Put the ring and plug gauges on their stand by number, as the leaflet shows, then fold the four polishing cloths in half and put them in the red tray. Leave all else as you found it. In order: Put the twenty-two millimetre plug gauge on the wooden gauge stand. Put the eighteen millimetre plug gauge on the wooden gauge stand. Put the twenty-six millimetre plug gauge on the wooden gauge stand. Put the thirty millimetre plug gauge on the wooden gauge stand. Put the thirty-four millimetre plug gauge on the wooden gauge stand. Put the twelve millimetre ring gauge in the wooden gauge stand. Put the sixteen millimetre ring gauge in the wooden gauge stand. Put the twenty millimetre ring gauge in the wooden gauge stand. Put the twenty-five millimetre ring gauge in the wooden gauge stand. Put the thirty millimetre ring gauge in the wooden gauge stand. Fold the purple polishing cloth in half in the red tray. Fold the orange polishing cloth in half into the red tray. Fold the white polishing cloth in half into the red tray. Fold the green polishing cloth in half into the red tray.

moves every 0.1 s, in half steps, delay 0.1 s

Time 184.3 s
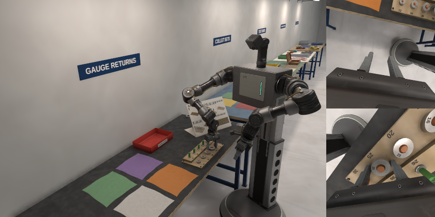C520 R580736661500600500407500464058e540635695 L596692557474594521563500578043e661596516

R494430505
R485428514
R469440527500506500500e478442536
R451458540500512500500e477450563
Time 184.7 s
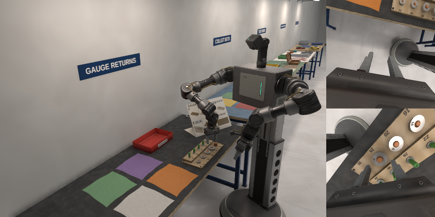C520 R578722662500600500407500464058e536625697 L596692557474594522563500578043e661596516

R437472553500516500500e480458586
R430480557500516500500e485470601
R427484561500516500500e492472605
R427484561500516500500e499472601
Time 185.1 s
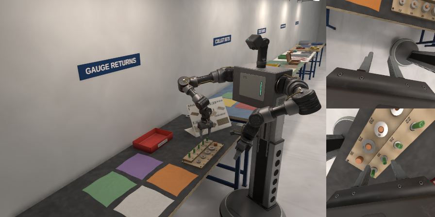C520 R566715672500600500403500474058e532616713 L596692557474594522563500578043e661596516

R427484561500516500500e504472598
R429486560500516500503e510476591
R429486564500516500500e515478589
R430488566500516500506e518482582
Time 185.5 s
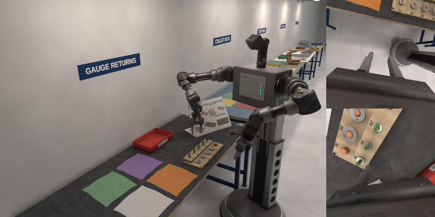C520 R551712685500600499401500485058e533611734 L596692557474594522563500578043e661596516

R432488565500516500500e519482571
R433490567500516500503
R433490567500516500500
R433490567500516500503
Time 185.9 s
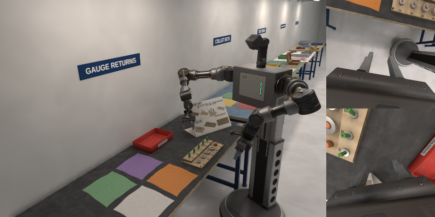C520 R537710699500600499400500497067e537607750 L596692557474594521563500578043e661596516

R433490567501516502500
R434490569501518502503
R433490567500516500500e515486530
R433490567500516500503
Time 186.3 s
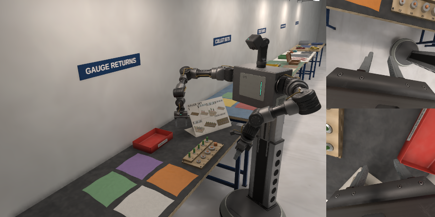C520 R522708713500600499400500509073e542605761 L596692557474594521563500578043e661596516

R433490567501516502500
R435490568503516501503
R443490569500516500500
R451490571500516500500
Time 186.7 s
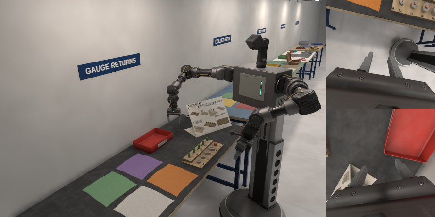C520 R508706727500600500402500520079e544604765 L596692557474594521563500578043e661596516

R467492577500516500500
R482492580501514502500
R500492585501512502500
R512492588500510500500
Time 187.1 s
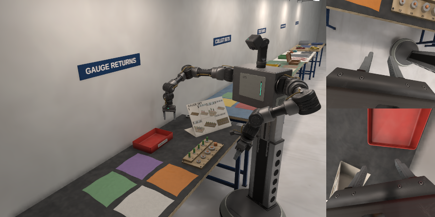C520 R501704743500600499405500531079e547604770 L596692557474594522563500578043e661596516

R522492590500510500500e536492551
R527494591500510500500e544496552
R529494590500508500500e545504551
R530494592502508499500e545510547
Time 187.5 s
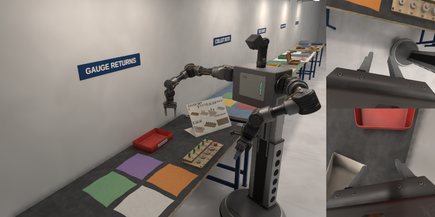C520 R504702762500600499408500538079e555603780 L596692557474594522563500578043e661596516

R531496590503510501500
R532500587501510502500
R537506584500510500500
R543512582500512500500
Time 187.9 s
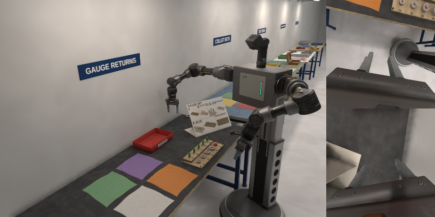C520 R511702781500600500410500544079e565605790 L596692557474594521563500578043e661596516

R548518579500512500500
R551522575500512500500
R553528574502514499500
R556530573502514499500
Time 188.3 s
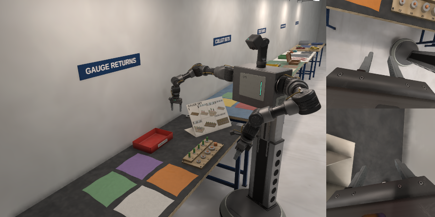C520 R520705797500600499414500551079e574606797 L596692557474594522563500578043e661596516

R557530570500514500500
R556530573500514500500
R556530573500512500500
R556530573500512500500
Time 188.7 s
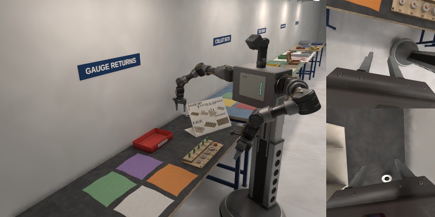C520 R532712813500600500420500560079e582607801 L596692557474594522563500578043e661596516

R553532572500512500500e506492504
R550536569501512502500e493492499
R546542566e482506491
R540544563e472518485
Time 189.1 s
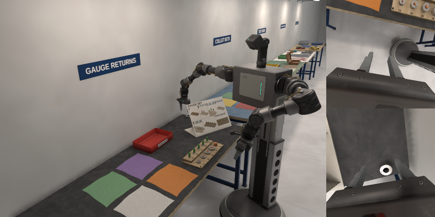C520 R543719828500600500426500567079e583606802 L596692557474594521563500578043e661596516

R531538554
R528532542
R519522529
R515516517500500500500
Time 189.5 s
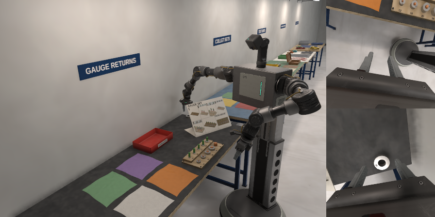C520 R550727839500600500426500567079e577611798 L596692557474594521563500578043e661596516

hold
hold
hold
R500500500
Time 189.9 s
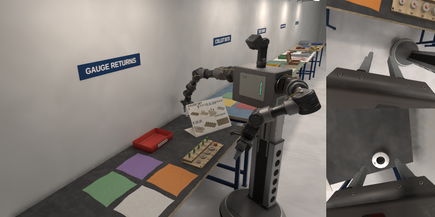C520 R552729842500600500426500567079e575615796 L596692557474594521563500578043e661596516

hold
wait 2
R500504500
R500512500
R500522500
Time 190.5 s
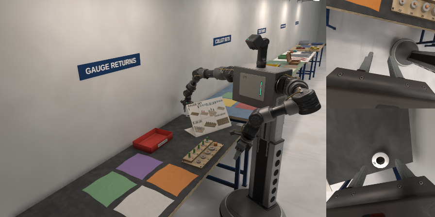C520 R552729842500600500426500567079e575616796 L596692557474594521563500578043e661596516

R500530500500500500496e506534495
R500536500
R503538501500500500495
R502536499
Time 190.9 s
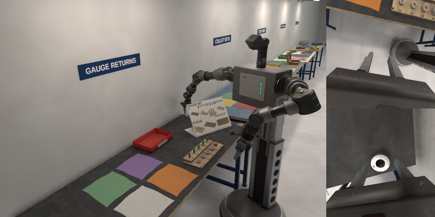C520 R552735842500600500426500567075e575623795 L596692557474594522563500578043e661596516

R502530499
R500520500
R500514500
hold
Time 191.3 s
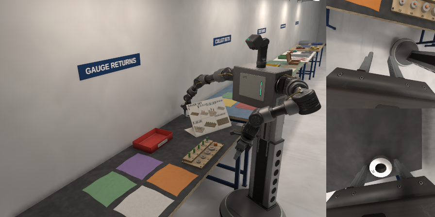C520 R552741841500600500426501567073e578633793 L596692557474594521563500578043e661596516

hold
hold
hold
hold
R500500500500500500492
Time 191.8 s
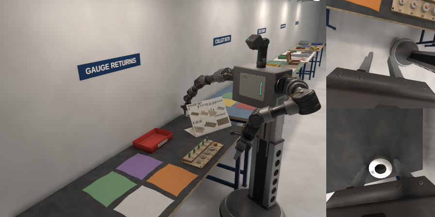C520 R552742842500600500426500567073e579634793 L596692557474594521563500578043e661596516

hold
hold
R502500499500500500492
hold
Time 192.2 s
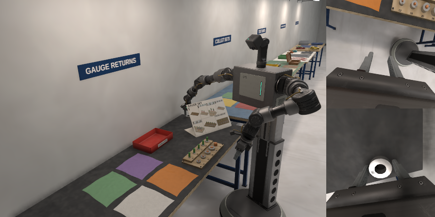C520 R552742842500600500426500567058e579634793 L596692557474594521563500578043e661596516

R500500500500500500492
hold
hold
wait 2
R498488501
